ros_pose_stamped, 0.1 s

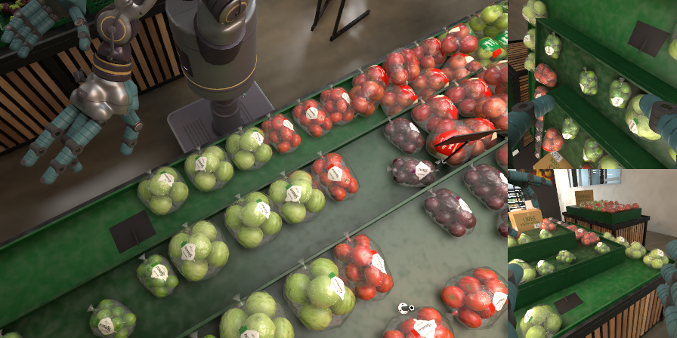R 577 8 542, 54 84 -7, 84 -55 -6, 202, tips 0 -119 232, 37 116 235, 0 116 235, -37 116 235. L 565 498 574, 55 28 -79, -75 -27 -61, 125, tips 0 85 232, 37 -164 206, 0 -69 235, -37 -164 206. Camera 409 1051 1397, -20 -35 -91, -87 49 0
right_pose: {position: {x: 0.5775, y: 0.0080, z: 0.5417}, orientation: {x: -0.654, y: -0.330, z: -0.588, w: 0.344}}
right_gripper: {position: 0.2017}
right_thumb: {thumb_x: 0.0000, thumb_y: -0.1190, thumb_z: 0.2321}
right_index: {index_x: 0.0368, index_y: 0.1163, index_z: 0.2347}
right_middle: {middle_x: 0.0000, middle_y: 0.1163, middle_z: 0.2347}
right_ring: {ring_x: -0.0368, ring_y: 0.1163, ring_z: 0.2347}
left_pose: {position: {x: 0.5646, y: 0.4981, z: 0.5742}, orientation: {x: -0.782, y: 0.533, z: -0.156, w: 0.283}}
left_gripper: {position: 0.1253}
left_thumb: {thumb_x: 0.0000, thumb_y: 0.0851, thumb_z: 0.2319}
left_index: {index_x: 0.0368, index_y: -0.1640, index_z: 0.2062}
left_middle: {middle_x: 0.0000, middle_y: -0.0685, middle_z: 0.2347}
left_ring: {ring_x: -0.0368, ring_y: -0.1640, ring_z: 0.2062}

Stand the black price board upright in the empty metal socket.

right_pose: {position: {x: 0.5777, y: 0.0082, z: 0.5416}, orientation: {x: -0.653, y: -0.330, z: -0.588, w: 0.345}}
left_pose: {position: {x: 0.5908, y: 0.5052, z: 0.5534}, orientation: {x: -0.712, y: 0.622, z: -0.059, w: 0.320}}
left_gripper: {position: 0.1062}
left_thumb: {thumb_x: 0.0000, thumb_y: 0.0751, thumb_z: 0.2319}
left_index: {index_x: 0.0369, index_y: -0.1640, index_z: 0.2061}
left_middle: {middle_x: 0.0000, middle_y: -0.0565, middle_z: 0.2347}
left_ring: {ring_x: -0.0369, ring_y: -0.1640, ring_z: 0.2061}
